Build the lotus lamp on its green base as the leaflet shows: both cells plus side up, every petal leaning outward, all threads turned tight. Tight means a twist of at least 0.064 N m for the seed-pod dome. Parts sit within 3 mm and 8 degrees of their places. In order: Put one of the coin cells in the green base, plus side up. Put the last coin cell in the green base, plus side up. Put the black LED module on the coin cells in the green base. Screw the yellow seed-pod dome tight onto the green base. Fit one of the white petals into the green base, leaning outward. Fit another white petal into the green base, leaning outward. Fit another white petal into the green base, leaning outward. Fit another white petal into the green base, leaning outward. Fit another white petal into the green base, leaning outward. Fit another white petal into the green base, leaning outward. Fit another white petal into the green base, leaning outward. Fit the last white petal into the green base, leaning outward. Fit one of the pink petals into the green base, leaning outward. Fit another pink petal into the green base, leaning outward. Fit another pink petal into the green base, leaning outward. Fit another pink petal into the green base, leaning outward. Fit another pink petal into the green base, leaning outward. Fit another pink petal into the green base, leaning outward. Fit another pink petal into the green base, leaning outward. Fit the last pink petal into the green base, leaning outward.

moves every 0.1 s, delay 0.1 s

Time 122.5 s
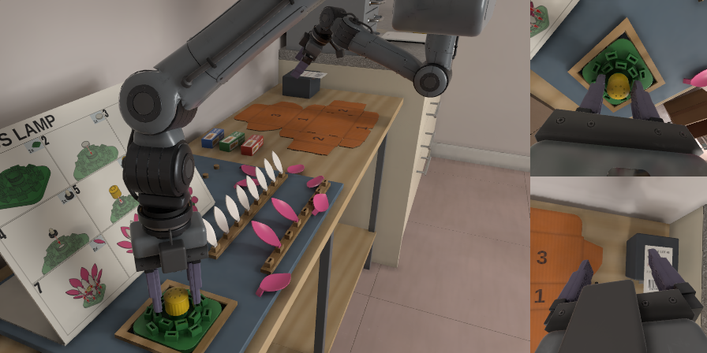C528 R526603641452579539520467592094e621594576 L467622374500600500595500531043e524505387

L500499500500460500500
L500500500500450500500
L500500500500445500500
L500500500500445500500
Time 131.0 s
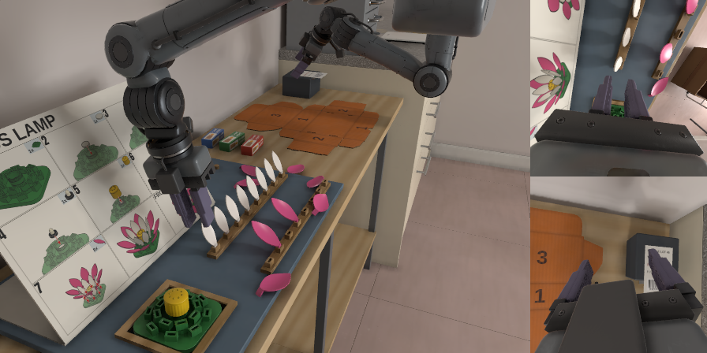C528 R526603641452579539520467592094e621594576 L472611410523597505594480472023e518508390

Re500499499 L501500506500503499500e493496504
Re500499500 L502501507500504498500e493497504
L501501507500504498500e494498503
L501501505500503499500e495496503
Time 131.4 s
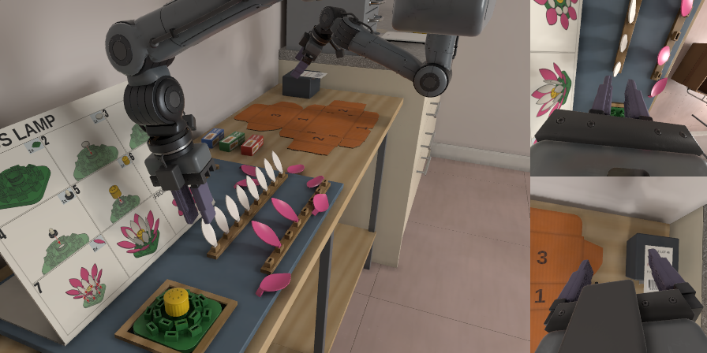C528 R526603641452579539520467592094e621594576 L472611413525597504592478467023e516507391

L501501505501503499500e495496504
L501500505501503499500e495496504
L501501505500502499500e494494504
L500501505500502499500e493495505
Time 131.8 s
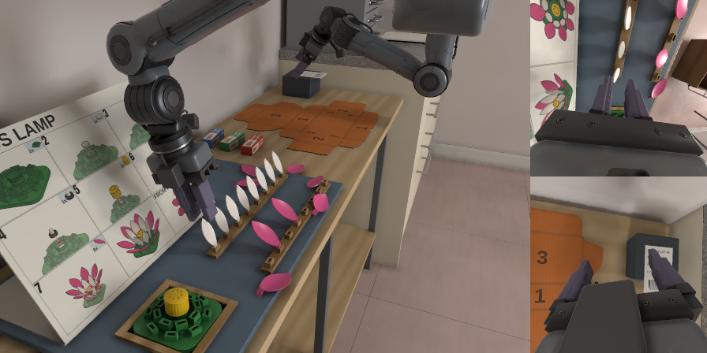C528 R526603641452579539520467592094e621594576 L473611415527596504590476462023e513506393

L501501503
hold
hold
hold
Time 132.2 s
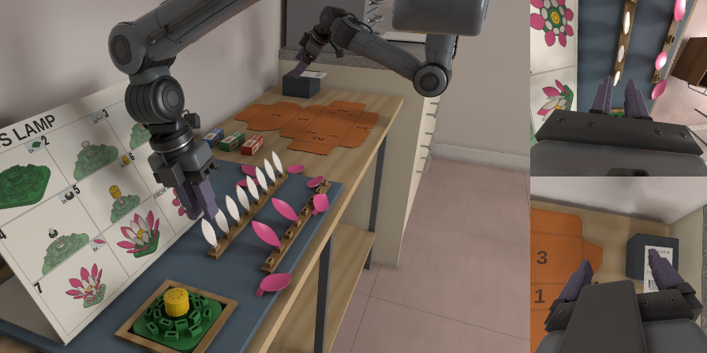C528 R526603641452579539520467592094e621594575 L473612416528596503589475461023e512504394

L501506499e498501502
L503513499e497501502
L504515499e495501504
L503512499e497501502
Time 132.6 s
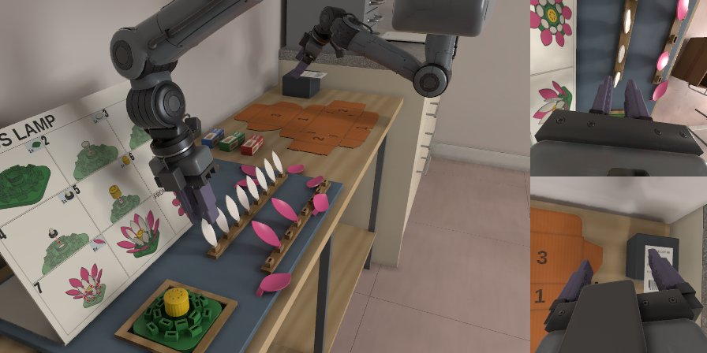C528 R526603641452579539520467592094e621594576 L473613416528596503589476461023e511505395

L501507499e499501500
hold
hold
L500500500500500500477
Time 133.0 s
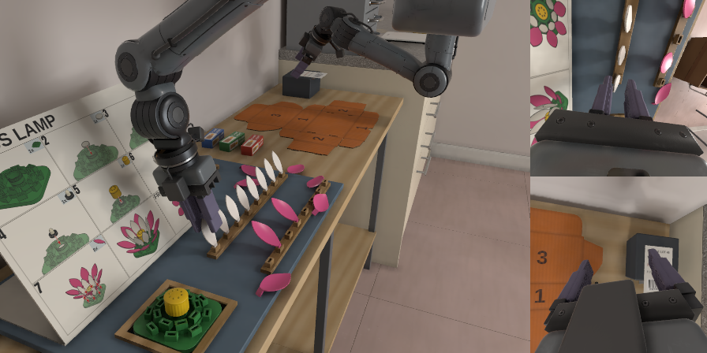C528 R526603641452579539520467592094e621594576 L474618416528596503589476461023e510505395

hold
hold
hold
hold
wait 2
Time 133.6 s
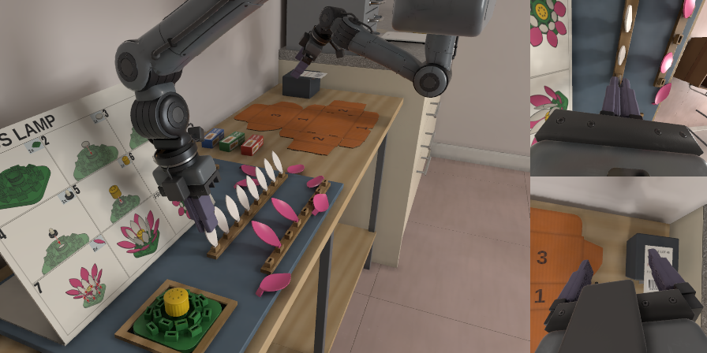C528 R526603641452579539520467592094e621594576 L474618416528596503589476461005e510505395

L500497500
L500493500e499492502
L500489500e498485503
L500488499e499483503
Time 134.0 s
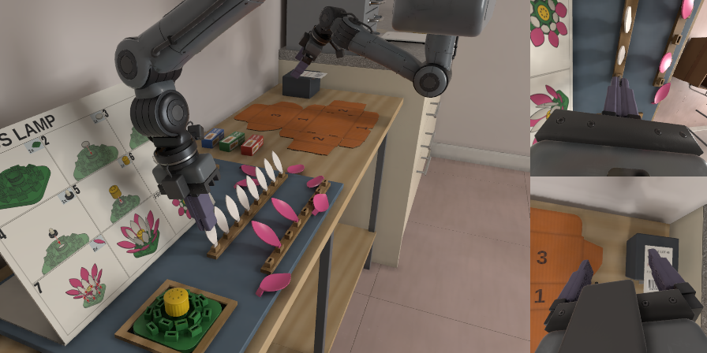C528 R526603641452579539520467592094e621594576 L474616416528596503589476461002e510503395

Re500500500 L498489496500498500500
L497490492500496500500
L493491484500492500500
L488492475500488500500e499493502
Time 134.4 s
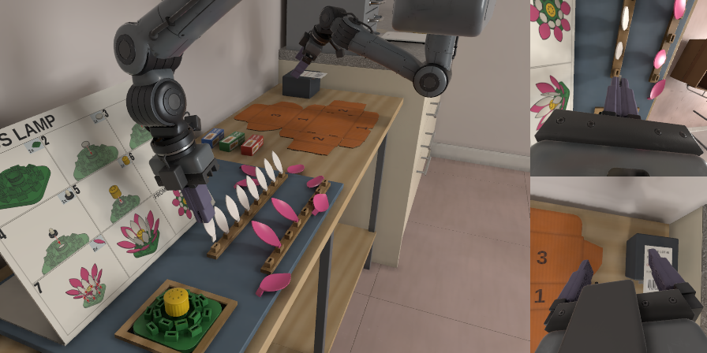C528 R526602641452579539520467592094e621594576 L473611414527596504590476464002e510497396

L483491467500484500500e494488507
L480490462500482500500e489486512
L478491458499483500500e485490515
L478493457499484500500e484497515
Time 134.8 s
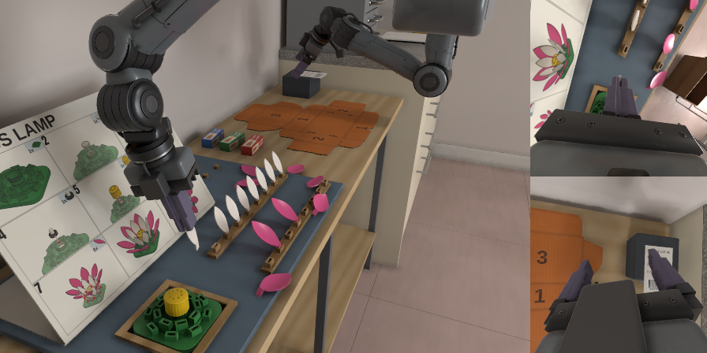C528 R526603641452579539520467592094e621594576 L468608403527596509595476481002e508493399

L481496457500484500500e486507511
L484500457500483501500e489515507
L488505461500483501500e493520502
L493508468500484501500e496522501
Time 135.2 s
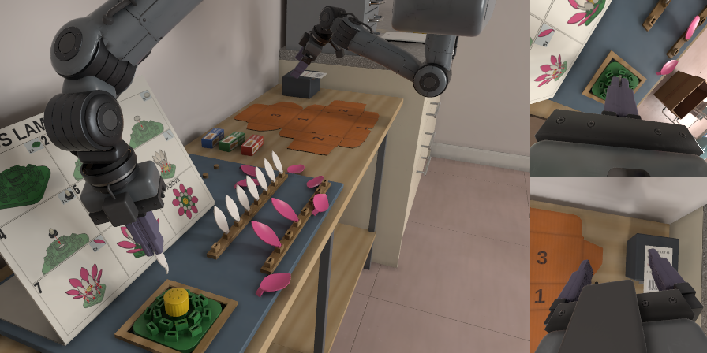C528 R526603641452579539520467592094e621594576 L458606381523596516596475509002e501495404

L498512477499484500500e500518497
L502514486499485500500
L503513493500491501500
L501510497500496501500
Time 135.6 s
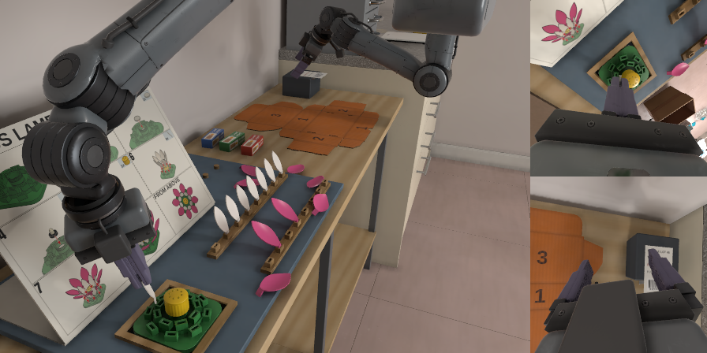C528 R526603641452579539520467592094e621594576 L457610371519596521591475532002e501503404

L500506499
L500502500500500500500
hold
hold
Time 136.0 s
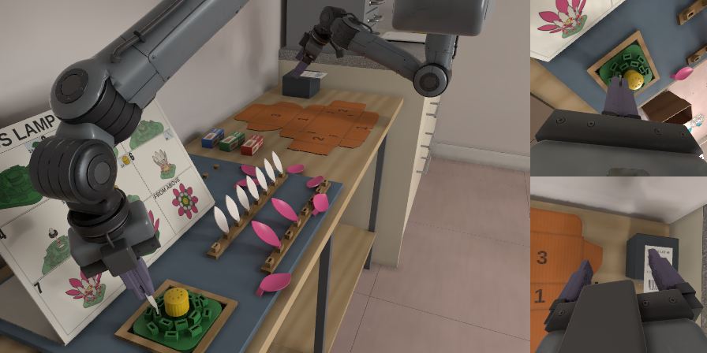C528 R526603641452579539520467592094e621594575 L457613370517596522590476535002e501505403

L499500501500501500500
L499502502500502500500
L499503502500502500500
L500504500
L500505499
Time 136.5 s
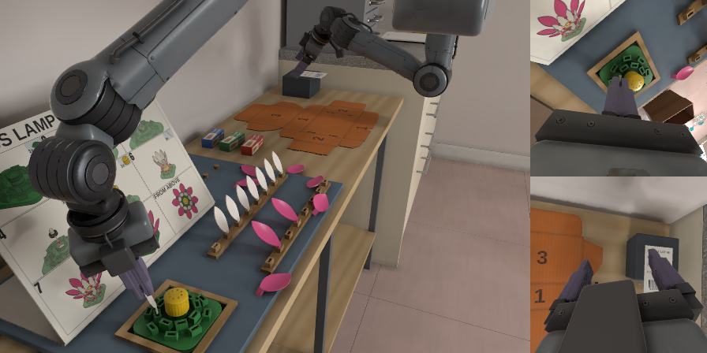C528 R526603641452579539520467592094e621594576 L457613371518596521591476533002e501506403

L500506500
L500505501
L500504501
hold
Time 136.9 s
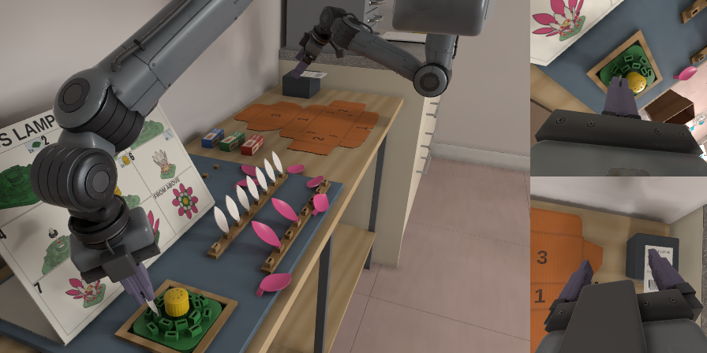C528 R526603641452579539520467592094e621594576 L457616370518596521591475533002e500507404

L500501500
hold
hold
L500501501500500500521
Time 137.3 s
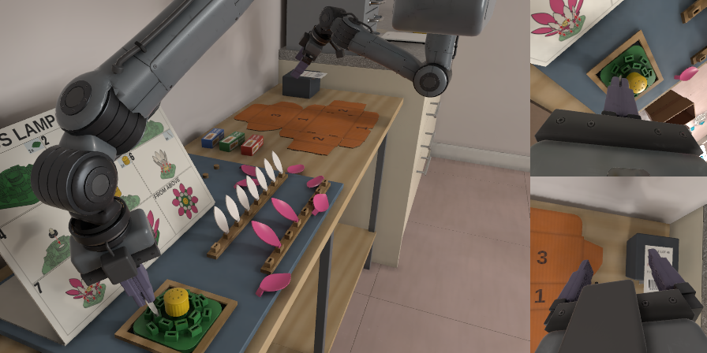C528 R526603641452579539520467592094e621594575 L457616370518596521591476533002e500507404

hold
hold
hold
hold
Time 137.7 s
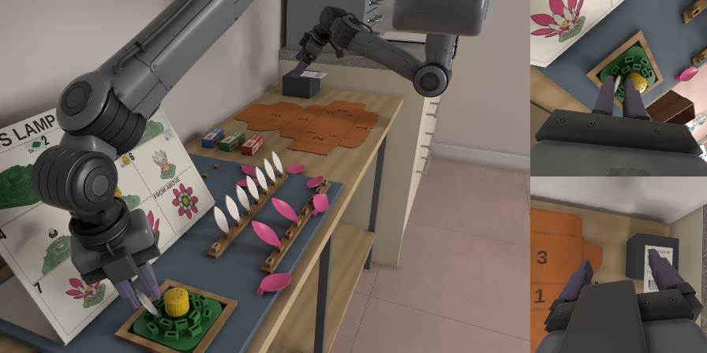C528 R526603641452579539520467592094e621594575 L457616371518596521591475533019e500507404

hold
L499498499
L498492499
L497486500500501500500
L498484503500502500500
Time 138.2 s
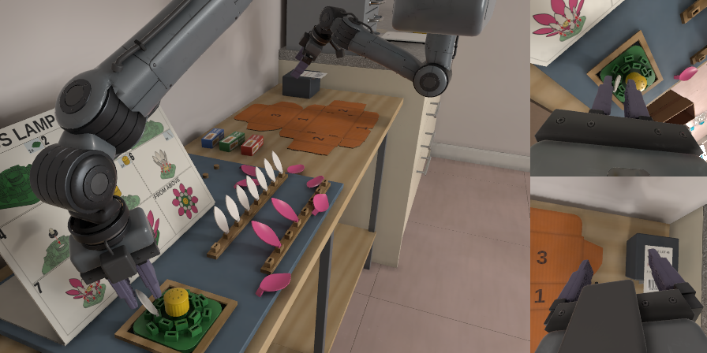C528 R526603641452579539520467592094e621594575 L457615370518596521591476533023e500507404

L501485509500504500500
L506488519499507499500e500473504
L511491529498511499500
L515494537497514499500
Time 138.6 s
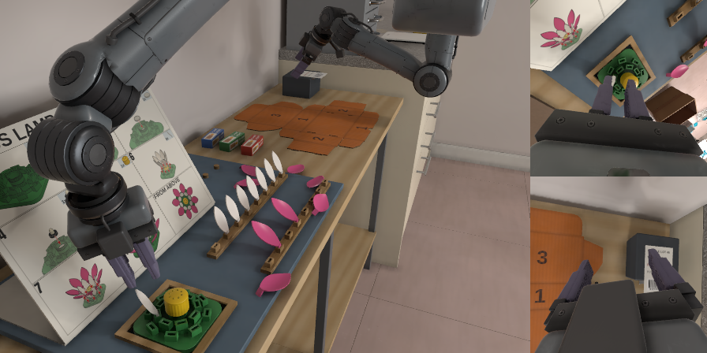C528 R526603641452579539520467592094e621594576 L457609375520596519593476527023e500498404

L517498542497515499500
L518503544498516499500
L519506545498517500500
L517505543497520500500
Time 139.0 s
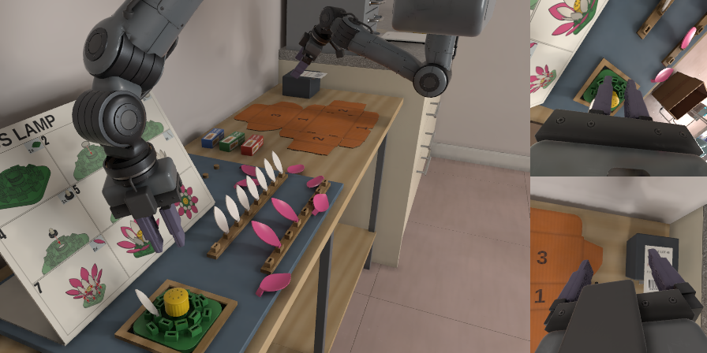C528 R526603641452579539520467592094e621594576 L463608390523597511597476510023e501485408

L515503540496522500500
L514503540497521500500
L514503539498518500500
L514503536498514500500
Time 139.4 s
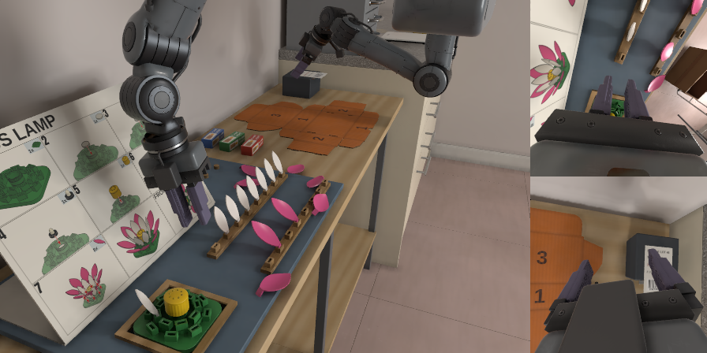C528 R526603641452579539520467592094e621594576 L471610411524597498594476478023e497477417

L512503533498511501500
L509503525499507501500
L506502516500504500500
L503501507500502500500
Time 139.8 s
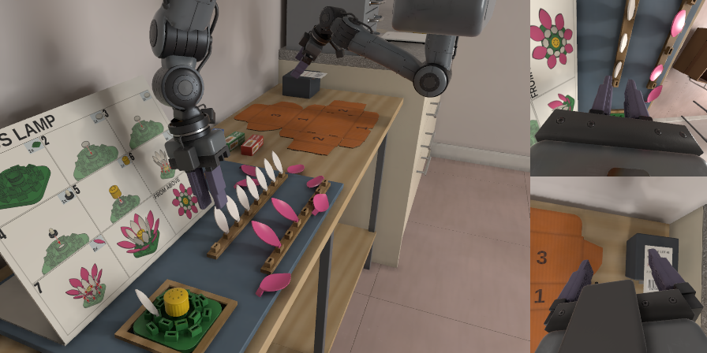C528 R526603641452579539520467592094e621594576 L476611424523597491590476463023e494475424

hold
hold
hold
L502507499
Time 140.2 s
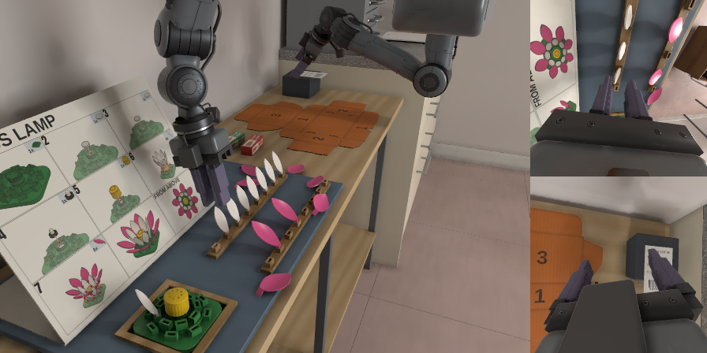C528 R526603641452579539520467592094e621594576 L477611426522597490589476461023e493474424

L504514498
L504515498
L503512499500499500477
L501507499
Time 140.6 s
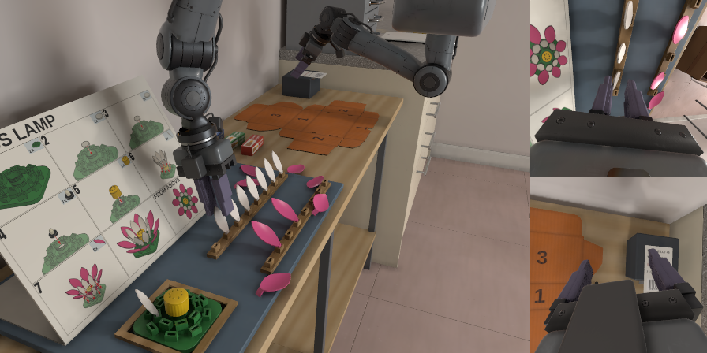C528 R526603641452579539520467592094e621594576 L479617426522597490589476461023e492478424

L500502499500500500500
L500500500
hold
hold
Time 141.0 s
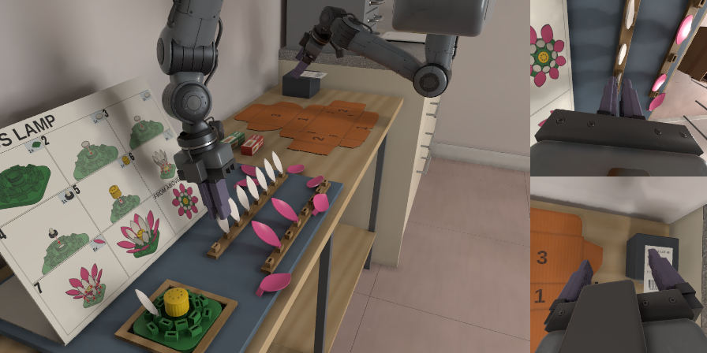C528 R526603641452579539520467592094e621594576 L479618426522597490589476461011e492480423

hold
hold
hold
L500496500
L500492500
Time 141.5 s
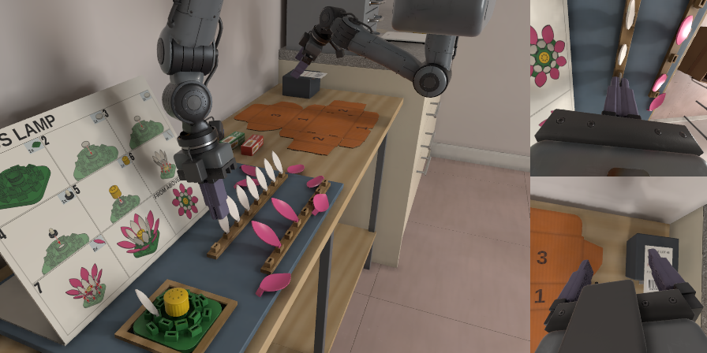C528 R526603641452579539520467592094e621594576 L479618426522597490589476461002e492480423

L500490500
L500489499
L499489496500497500500
L498490490500493500500
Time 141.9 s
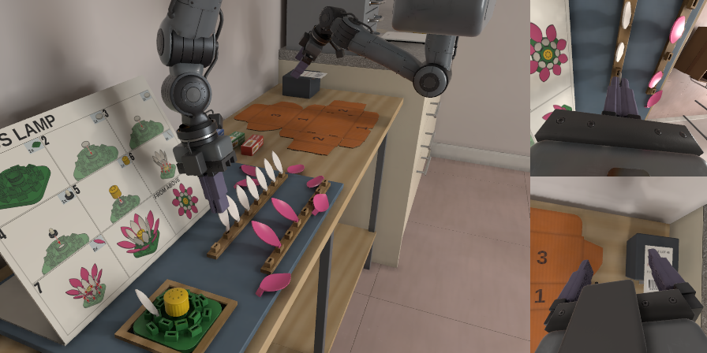C528 R526603641452579539520467592094e621594576 L479614426522597490589476461002e493476423

L495491481500486500500
L493491471500479500500
L490491462500474500500
L488491456500472500500
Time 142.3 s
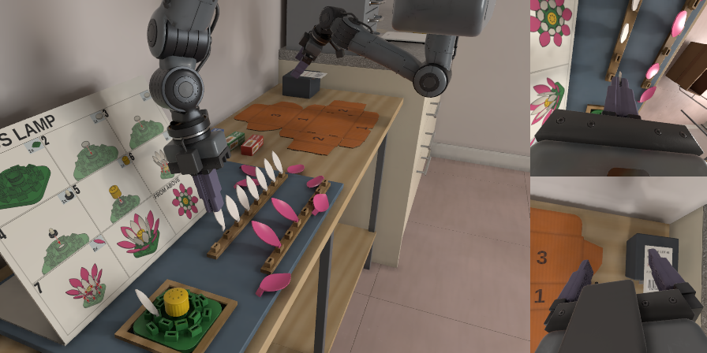C528 R526603641452579539520467592094e621594576 L477609418524597495595476480002e498474418

L487490453500471500500
L486490453500471500500
L486491453499470500500
L486490453499470500500
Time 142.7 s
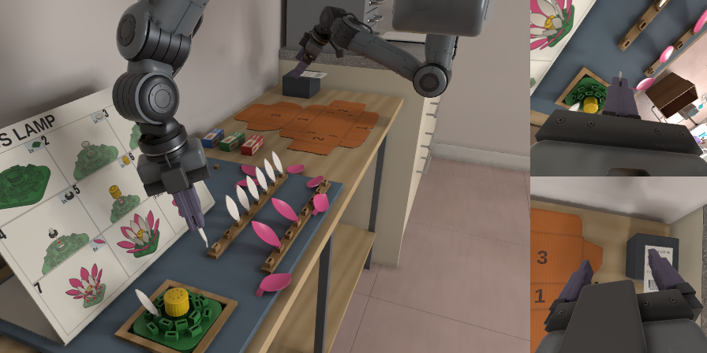C528 R526603641452579539520467592094e621594576 L471605398524597506594476522002e504478408

L486490453500469500500
L487490454500468500500
L488490456500469500500
L488491460500472500500
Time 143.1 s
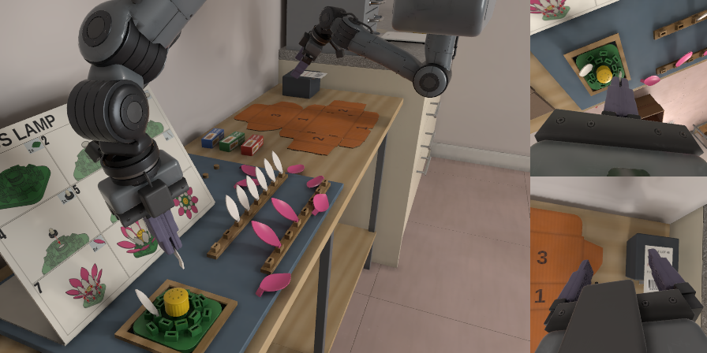C528 R526603641452579539520467592094e621594576 L465601377519597516573475564002e508486401

L490496468499477500500
L493502477499483500500
L498513490500489500500
L502522500500494500500
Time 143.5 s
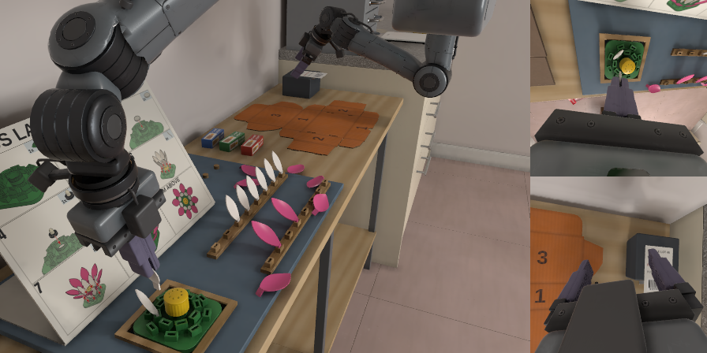C528 R526603641452579539520467592094e621594576 L461598364512597521548475584002e508495398

L503528506
L503528508
L502520505
L501512502
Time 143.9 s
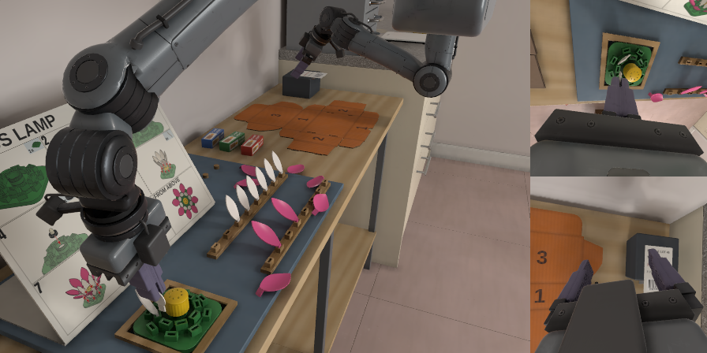C528 R526603641452579539520467592094e621594576 L462609364511597522541475588002e508501397

L499506500
hold
hold
hold
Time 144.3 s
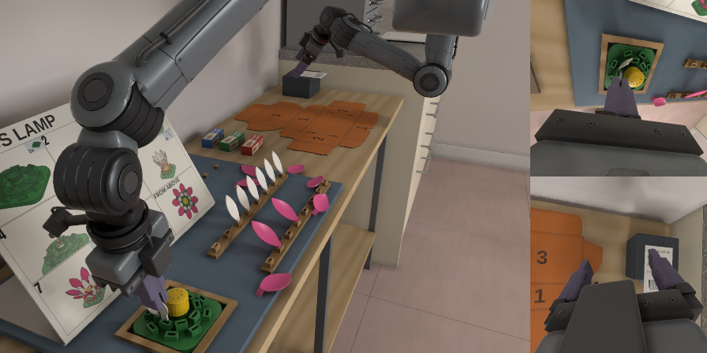C528 R526603641452579539520467592094e621594576 L462613364511597522541475588002e508503397

L501500500
L501501499499500501500
L501503499
L500505500
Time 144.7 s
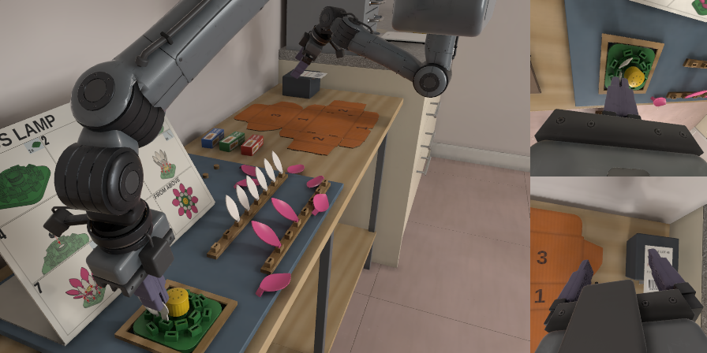C528 R526603641452579539520467592094e621594576 L463613364510597522542476588002e508503397

L500505500
L500505500
L500505500
L500504500
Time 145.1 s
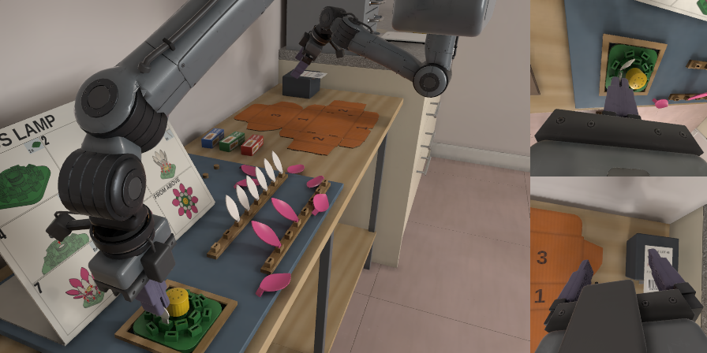C528 R526603641452579539520467592094e621594576 L463615364510597521542476588002e508504397

L500503500500499500500
hold
hold
hold
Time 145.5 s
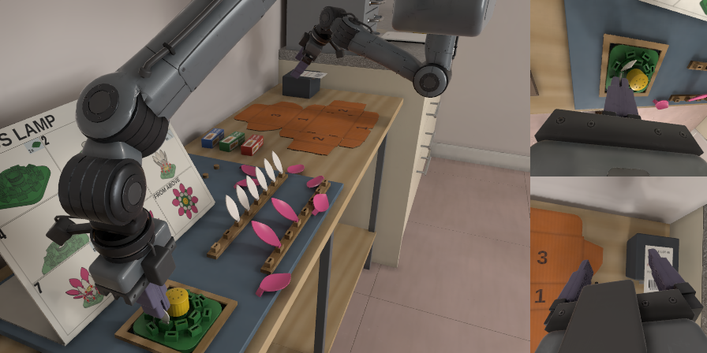C528 R526603641452579539520467592094e621594576 L463616364510597522541476588002e508505397

L500500501500500500500
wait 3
L500500500500500500521
hold
hold
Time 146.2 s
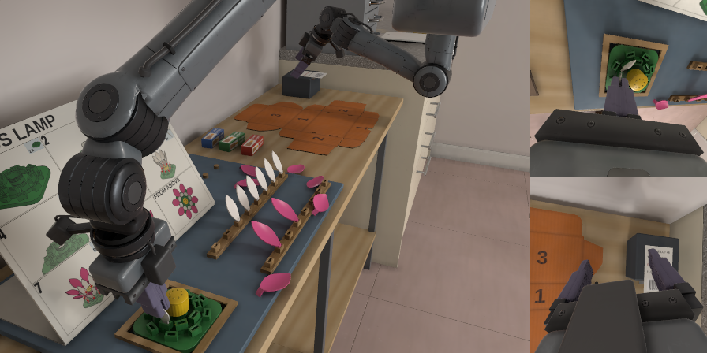C528 R526603641452579539520467592094e621594576 L463616364510597522541476588002e508505397

hold
hold
hold
L500498499
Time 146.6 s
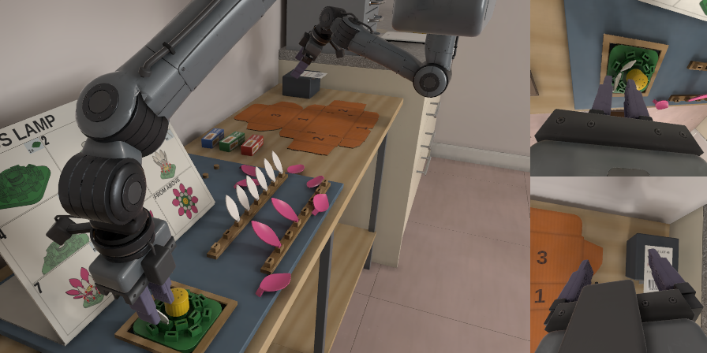C528 R526603641452579539520467592094e621594576 L463616364510597522541476588023e508505397

L499491498
L498484499500501500500
L499481504500504500500
L502481513500509499500
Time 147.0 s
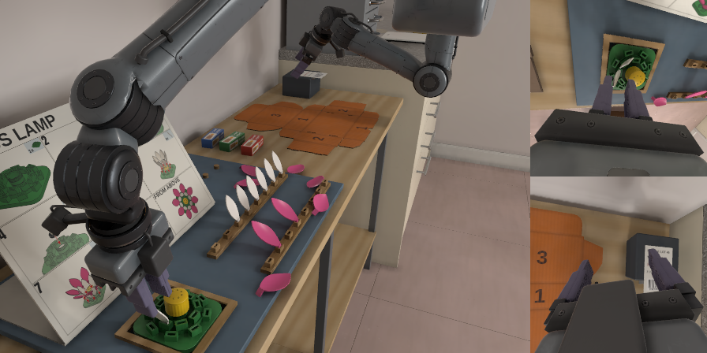C528 R526603641452579539520467592094e621594576 L462611364510597521542476588023e508503397

L505480525499514499500
L509482535499519499500
L512488542499524498500
L514497547499527497500
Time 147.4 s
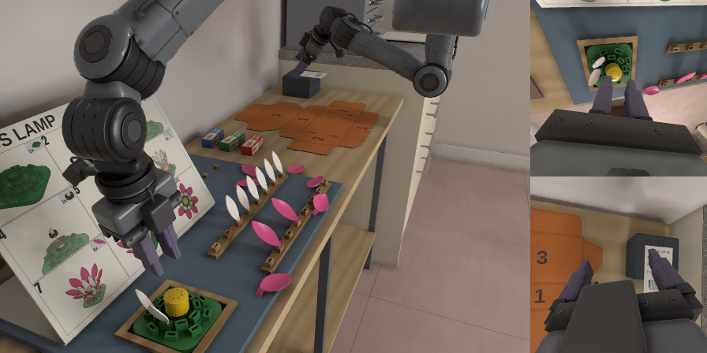C528 R526603641452579539520467592094e621594576 L465603376516597517562477575023e509490399

L515505549498528498500
L515510548498530498500
L514511547498533498500
L513509547498536498500
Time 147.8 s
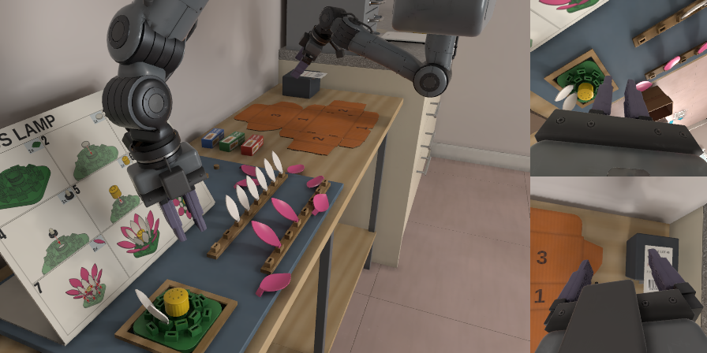C528 R526603641452579539520467592094e621594576 L471606397524597504588476542023e505479406

L512504548497538499500
L511501547497536500500
L511502546498531500500
L512505544498526500500
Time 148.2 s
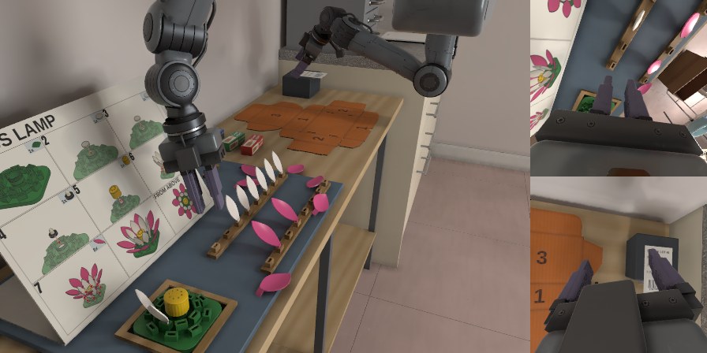C528 R526603641452579539520466592094e621594576 L476608415523597488597476496023e497473420

L512507540498520500500e488505517
L510508533499515500500e491510507
L506506523500510500500e493508506
L504504514500506500500e495504507
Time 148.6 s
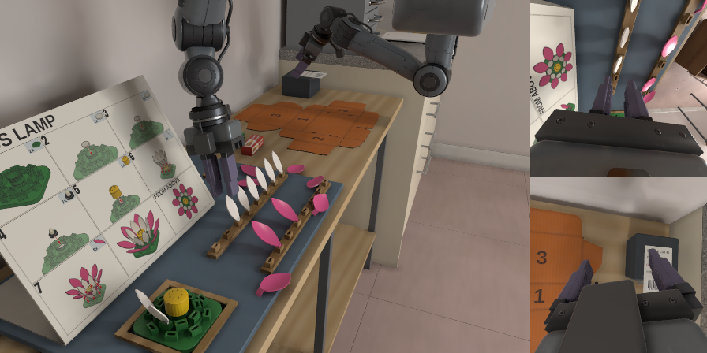C528 R526603641452579539520467592094e621594576 L481611434517596478590476464023e491474429

Le497502504
L500500502
hold
hold
